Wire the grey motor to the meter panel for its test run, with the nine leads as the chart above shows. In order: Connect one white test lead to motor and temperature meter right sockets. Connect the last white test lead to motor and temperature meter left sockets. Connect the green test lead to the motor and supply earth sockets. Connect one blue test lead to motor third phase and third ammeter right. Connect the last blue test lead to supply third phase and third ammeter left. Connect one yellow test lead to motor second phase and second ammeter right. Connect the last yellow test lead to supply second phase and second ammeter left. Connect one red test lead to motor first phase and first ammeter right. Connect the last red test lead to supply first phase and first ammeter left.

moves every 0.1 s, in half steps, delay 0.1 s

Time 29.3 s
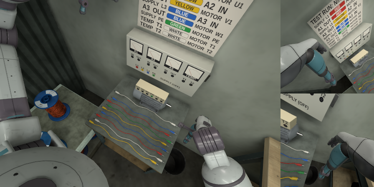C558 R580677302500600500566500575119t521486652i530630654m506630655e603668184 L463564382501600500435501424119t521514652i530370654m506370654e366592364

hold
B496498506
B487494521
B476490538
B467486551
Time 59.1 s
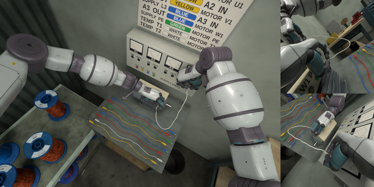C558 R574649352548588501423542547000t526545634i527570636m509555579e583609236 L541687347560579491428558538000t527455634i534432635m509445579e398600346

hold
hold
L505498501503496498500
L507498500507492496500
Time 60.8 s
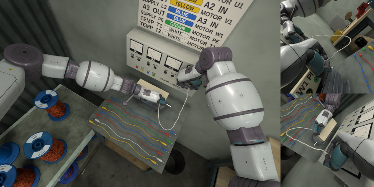C558 R574649352548588501422542547000t526545634i527570636m508555579e583609235 L542686348565576504428560534000t528456634i527430636m509445579e389611345

hold
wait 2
R501496502t500511495i502489494 Lt500488494i501509494
Rt500503498i501497498 L502500503t500496499i500503499
R500498500t500499500i500501500 L501500502t500501500i501500500
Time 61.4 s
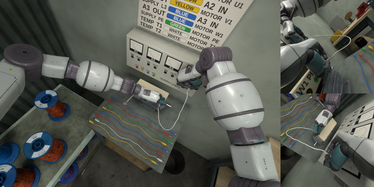C558 R574648352548588501423542547000t526545634i527570636m508555579e583609235 L542686348565576504428560534000t528456634i527430636m509445579e389611345

R499498498 L500502500i500499500
R498502492t500499500 L499504494501504502500t500501500
R496506489500498500500i500501500 L497504490499508503500t500501500i500498500
R497506486t501496500i500504500 L495504487499512503500t500503500i499497500
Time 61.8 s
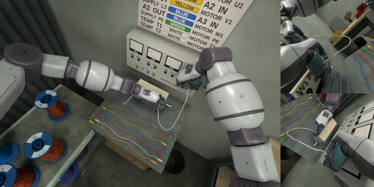C558 R574649351548587501423542547000t525543634i527571636m509555579e584609235 L542686347564576503428560535001t528458634i527429636m509445579e389610346

R497506486500498500500 L495506487500512504500i500497500
R497504490m500500501 L494504490499510505500e524464502
R497502495t499501500i499501500m500499506 L493502492498508504500t499500500i500498500m500501506
Ri499500499m500500507 L495500496499506503500t498498499m500502509
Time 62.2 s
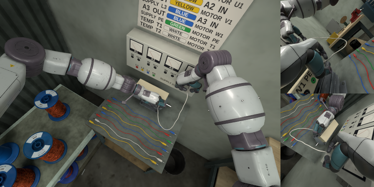C558 R573650349549587502422542546005t526540634i527575636m508555580e585611232 L541688344562578497429558541004t528460634i527426636m509445579e393604346

Rt498502499m500500507 Lt497498499m500502509
Rm500500507 Lm500500507
Rm500500503 Lm500499505
Rm500500503
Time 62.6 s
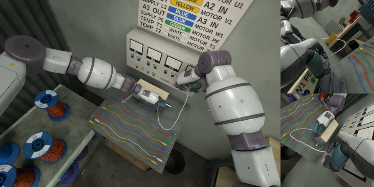C558 R573650348548587502422542546003t524542633i527575635m509555590e585611232 L540688344562579496430557542002t525459633i527425636m509447590e395602346

Rt500503500i501497500m500500503 L501500502t499497500i500504499m500499502
Rt500504500i501495500 L503500501t499495500i500506499
R501500502t500504500 L503500501t500496500
Rt500503500i500495500 Lt500496500i500505500
